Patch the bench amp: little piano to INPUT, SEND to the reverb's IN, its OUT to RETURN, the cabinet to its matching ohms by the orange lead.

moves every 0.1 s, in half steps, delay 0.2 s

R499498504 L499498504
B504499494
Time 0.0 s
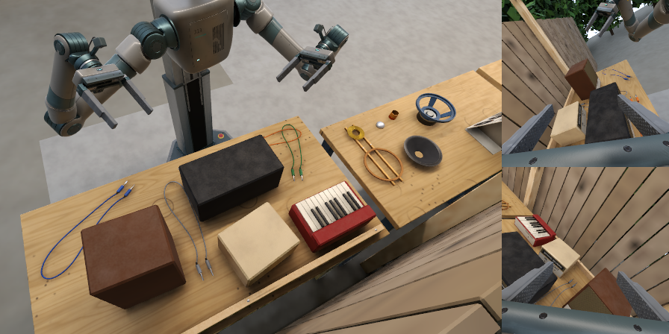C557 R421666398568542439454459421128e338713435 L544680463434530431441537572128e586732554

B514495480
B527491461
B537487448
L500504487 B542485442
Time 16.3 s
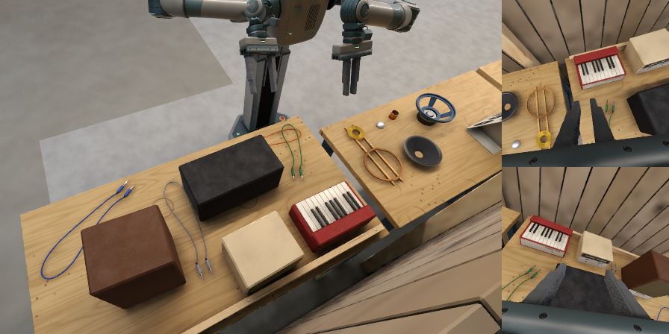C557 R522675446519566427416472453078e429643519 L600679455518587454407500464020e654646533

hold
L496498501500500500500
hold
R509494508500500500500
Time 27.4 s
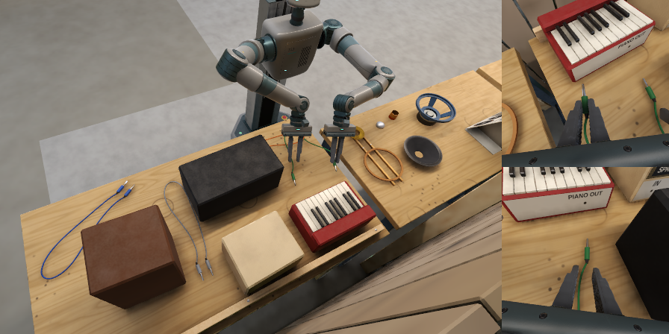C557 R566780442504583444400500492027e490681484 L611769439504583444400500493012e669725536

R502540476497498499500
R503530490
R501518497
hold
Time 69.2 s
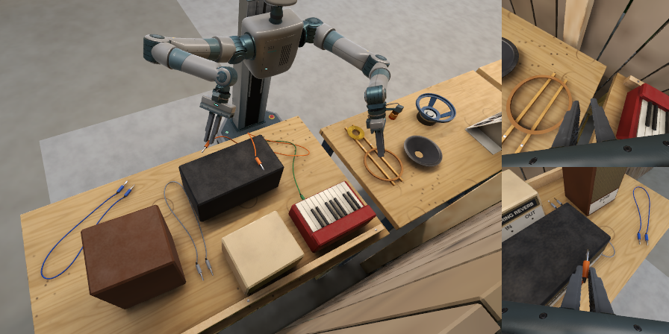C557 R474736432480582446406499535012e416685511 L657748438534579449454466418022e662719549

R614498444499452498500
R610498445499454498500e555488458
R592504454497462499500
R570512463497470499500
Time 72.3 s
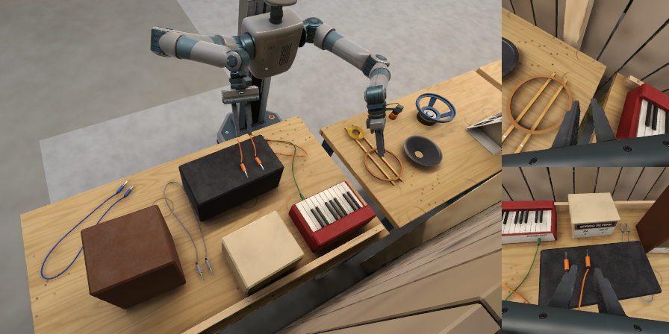C557 R504714430515581444403500474033e422677511 L657748438534579449454466418022e662719549

hold
hold
R501496504
R501492504e505492496 L501492504e497496497
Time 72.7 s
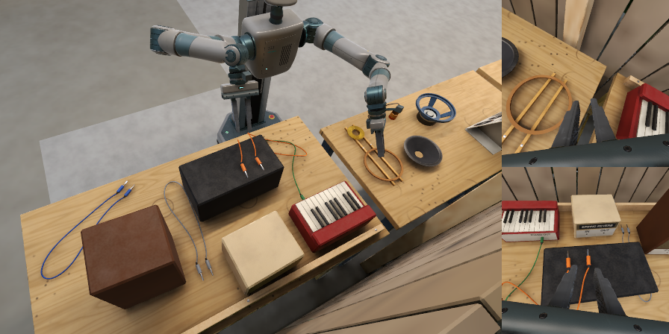C557 R504712431516582444404500473033e422676512 L657748438534579449454466418022e662719549

R501482504e504482494 L501482504e497486497
R501468504e504470494 L501470504e497472497
R501456504e504458494 L501456504e497460497
R499444504e505448496 L501446504e494450496
R501434502e508440497 L501434502e494442496
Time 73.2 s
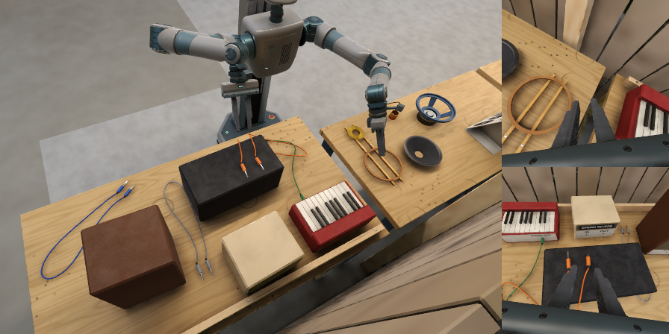C557 R504709431516582444404500473033e422672511 L657745438534579449454466418022e663715549

R501432504e508438499 L499432503e492440496
R501438504e508442497 L499436504e494444496
R501442504e505446496 L499444504e494448496
R501444502e505446496 L501446504e497450497
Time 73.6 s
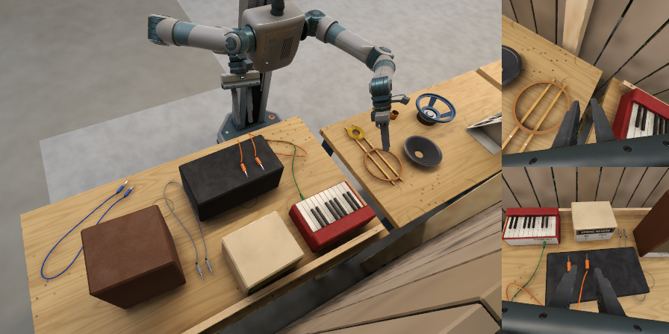C557 R504697431516582444404500473033e422662512 L657733438534579449454466418022e662704549

R501444502e505446496 L501446502e497450497
R499448504e505448496 L501448504e497450497
R499446504e505448496 L501446504e494450496
R501450504e504450494 L501450504e497452497
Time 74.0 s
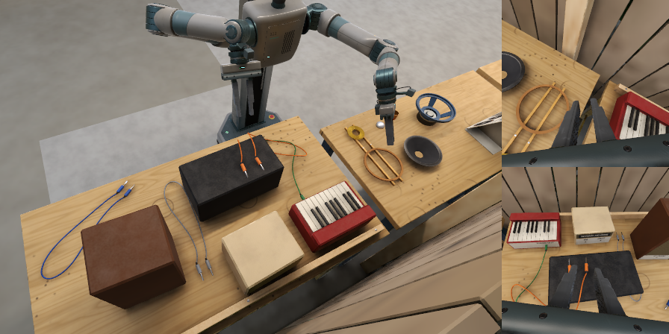C557 R504689431516582444404500473033e422653512 L657725438534579449454466418022e662695549

R501444504e505446496 L501444504e494450496
R501446504e505446496 L501446502e494450496
R501446504e505448496 L501446504e494450496
R501448504e504450494 L499448504e496452495
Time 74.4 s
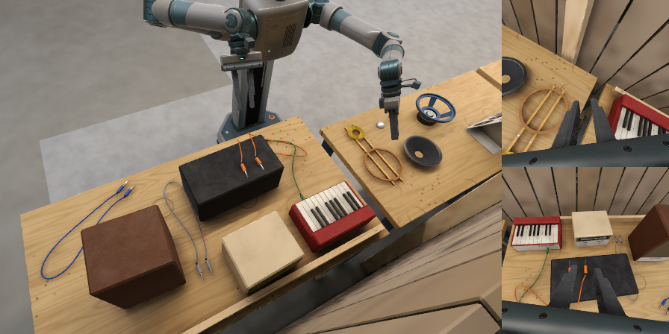C557 R504680431516582444404500473033e422644512 L657716438534579449454466418022e662686549

R501446504e504448494 L499446504e497450497
R501444504e505444496 L501444504e497448497
R501446504e505444496 L501446504e497448497
R501450504e504448494 L501450504e497452497
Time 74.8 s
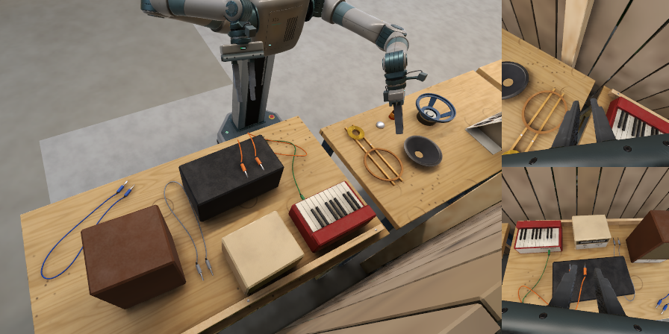C557 R504671431516582444404500473033e422634512 L657707438534579449454466418022e662677549

R501458504e502454493 L501460504e497458497
R501470504e502466495 L501472504e497470497
hold
L501494504
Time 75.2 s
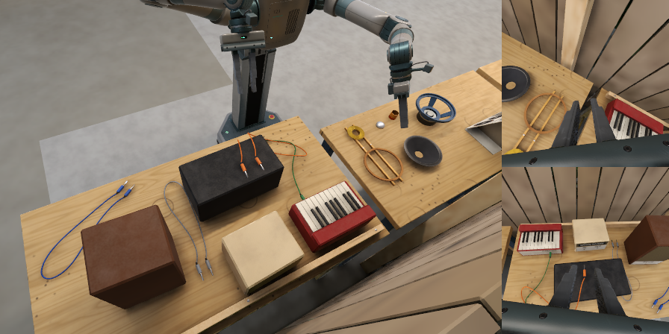C557 R504662431516582444404500473033e422626512 L657699438534579449454466418022e663669549

hold
R501494504
hold
hold
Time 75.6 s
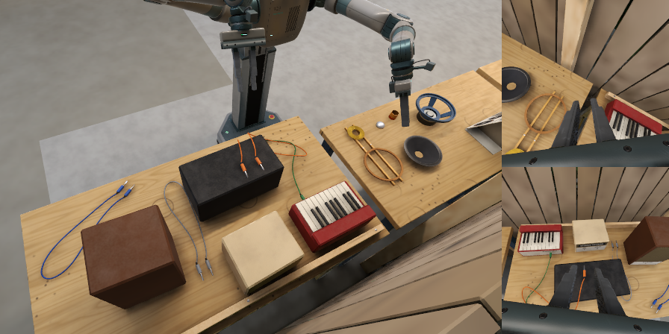C557 R504662431516582444404500473033e422626512 L657698438534579449454466418022e663668550

hold
R497498503
R491498503
R477500501501502502500
R465502502
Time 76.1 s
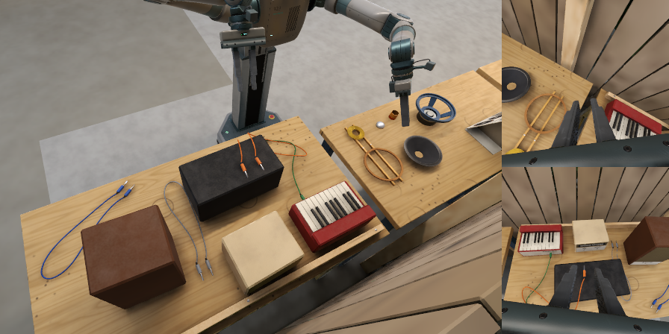C557 R503662431516582444404500473033e421626512 L657698438534579449454466418022e663668550

R452504502498504501500e477516512
R439510502498506501500e469520519
R429516501498506501500e463528521
R423522503500506500500e459538523
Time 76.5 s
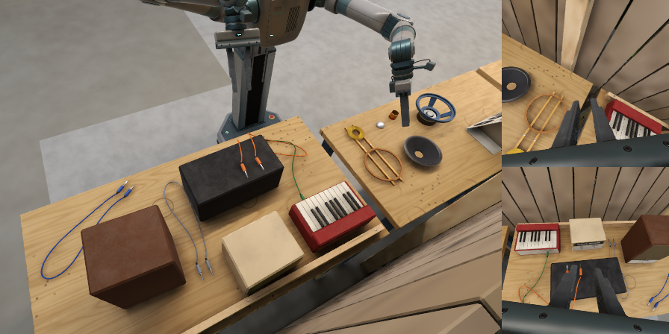C557 R497663431514582444403500475033e417629514 L657698438534579449454466418022e663668550

R419528505500506500500e455546524
R417536505e455552524
R420546508502504499500e455562522
R425554509e458570519
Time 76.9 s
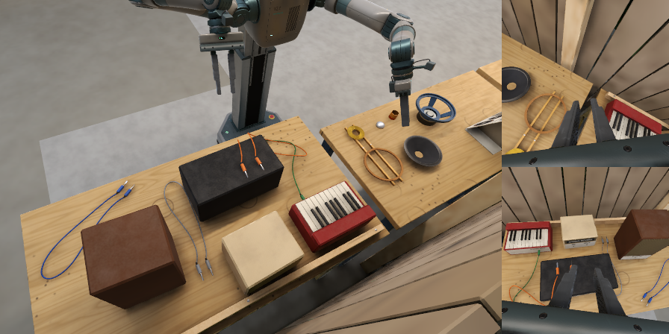C557 R483667430513581443402500478033e408638519 L657698438534579449454466418022e663668550

R434562510504502499500e461576516
R444570511504498499500e466582512
R460576514506496498500e474584505
R477580512506492498500e479590501
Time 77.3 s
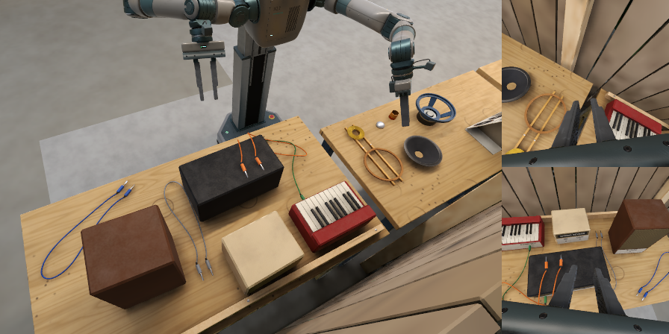C557 R469679431513582445402502479033e400652522 L657698438534579449454466418022e663668550

R496582512506490498500e490590491
R512584511504486499500e497592484
R529582511504484499500e503588484
R546576510503480497500e512584475
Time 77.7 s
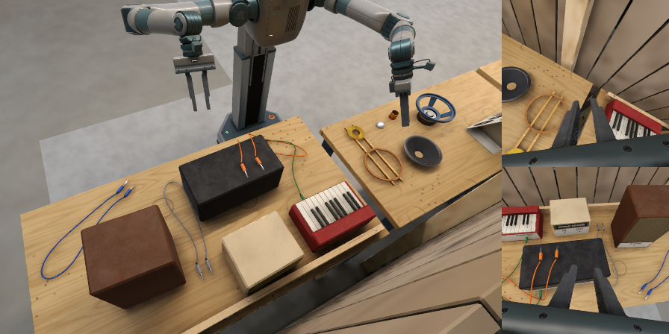C557 R466692433517583448403504474033e398671521 L657698438534579449454466418022e663668550

R560568509501478497500e521578469
R571560509501476497500e529574462
R580552511500474500500e536574458
R587542512498474501500e546574450
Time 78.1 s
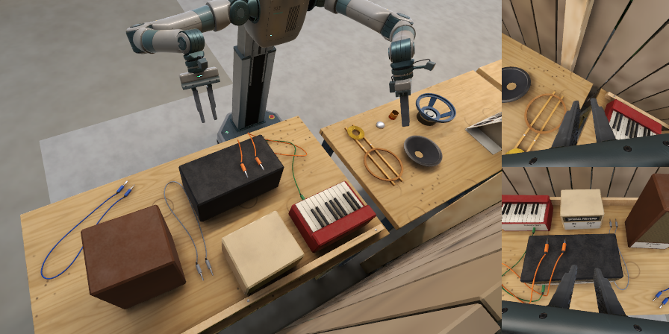C557 R475705433525584451407506463033e400685517 L657698438534579449454466418022e663668550

R592534511496474501500e550566449
R591526511496474501500e549554451
R588518510494476502500e550546453
R582510510494478500500e550536455
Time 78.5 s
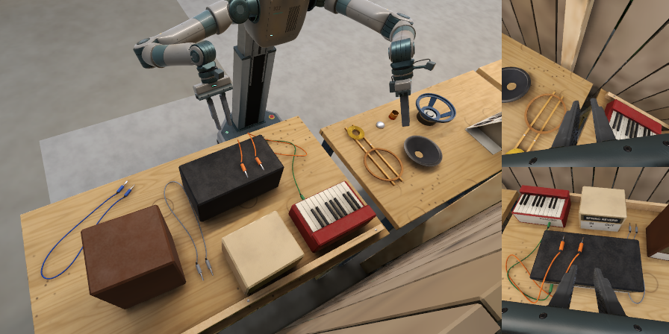C557 R489713435531584455414505449033e408696509 L657698438534579449454466418022e663668550

R575506510494480502500e547532458
R565502511496482501500e541524465
R554500511496484501500
R541498509496488501500
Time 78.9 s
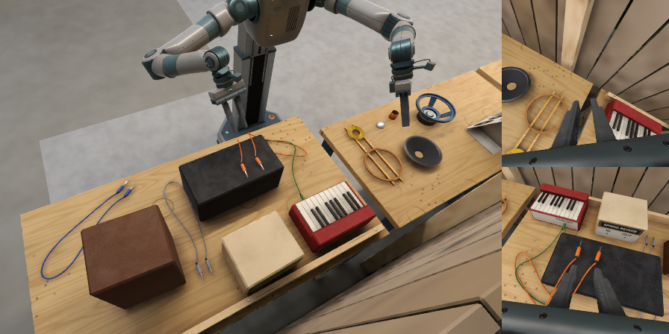C557 R504716436536583457422502438033e416701502 L657698438534579449454466418022e663668550

R530498509496492501500
hold
R508498506
hold
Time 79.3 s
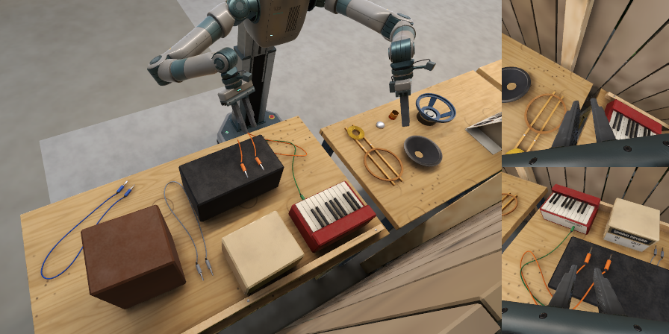C557 R511716437538582458426500433033e420703499 L657698438534579449454466418022e663668550

hold
hold
B500495500
B500484500
B500470500
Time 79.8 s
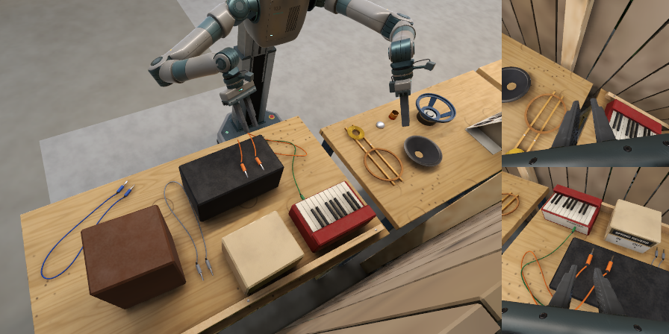C557 R511716437538582458426500432033e419703499 L657698438534579449454466418022e662668549

B499458500
B499448500
B499442500
B499440500
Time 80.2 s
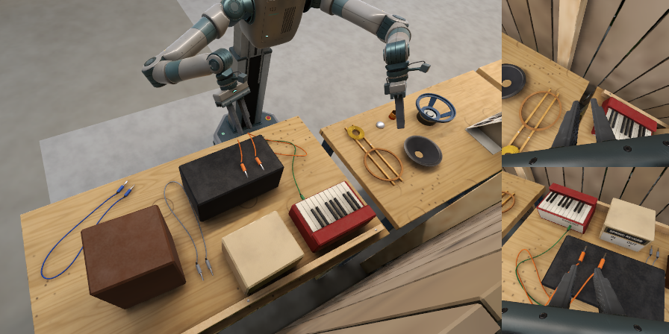C557 R500716431538582458426499432033e405703491 L646698432534579448454466418022e648668542

B499443500
B499448500
B499455500
B499466500
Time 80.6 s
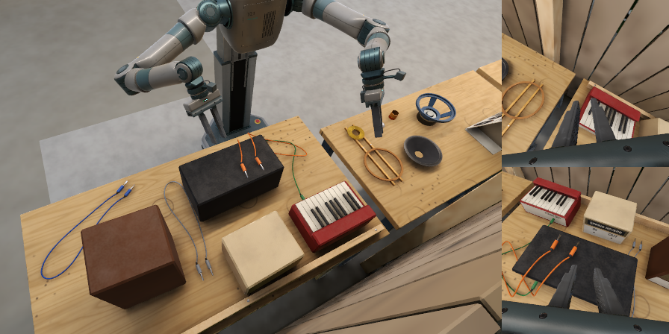C557 R476716419539582458426500432033e383703480 L622697420534579449454467418022e626668531

B500479499
B500491499
B503494497
B507489493
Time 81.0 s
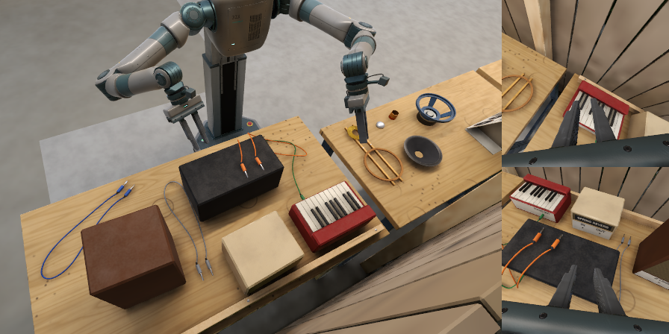C557 R464716414539582458426500432033e374703475 L610697414534579449454467418022e617668527

B512479487
B516469482
B521461477
B524455474
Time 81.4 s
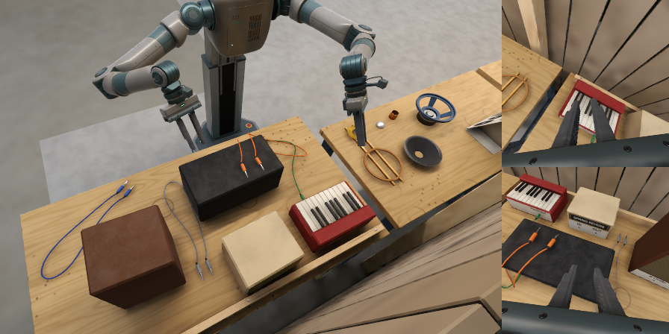C557 R458715410537582456424499434033e365703472 L604698407532579447452466419022e609668514

B527450470
B529445468
B531441465
R499498503 B532439464
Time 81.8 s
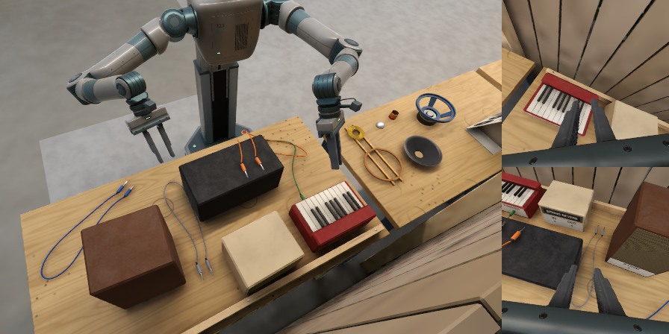C557 R429716394534582454419500441033e341703464 L574698379528579445445466423022e588668485

B532437462
B532437462
B532438463
B531442465
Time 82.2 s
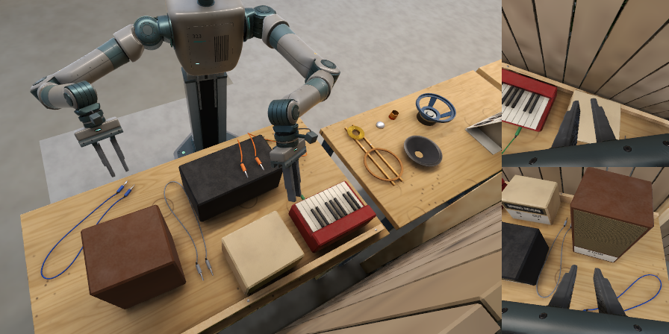C557 R390716377528582451413500450033e310703457 L532698347522579443437466430022e558668451

B529445467
B526450470
B523456474
B520464478
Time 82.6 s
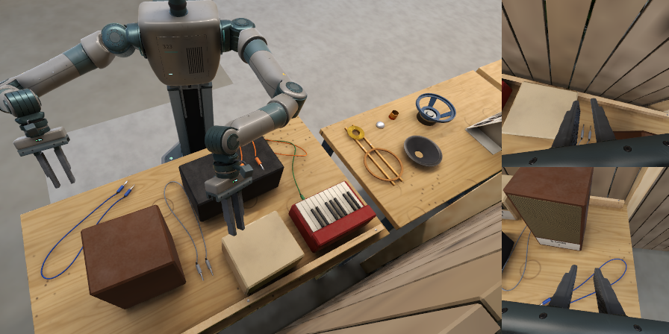C557 R352716366524582448409500459033e282703453 L490698321516579441430467436022e528668423

B516471482
B512479487
B507487492
hold
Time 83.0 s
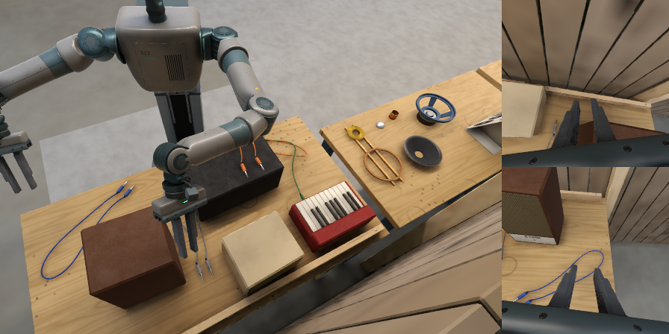C557 R328716361520582447407500464033e266703453 L464698308513579440427467441022e511668409

hold
hold
hold
hold
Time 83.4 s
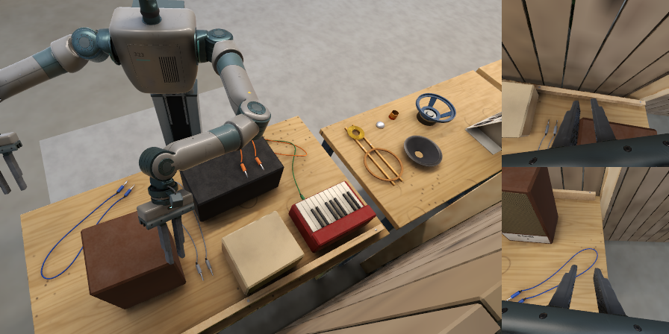C557 R326716361520582446406500465033e264703453 L461697307512579440426466442022e509668408

hold
hold
hold
hold
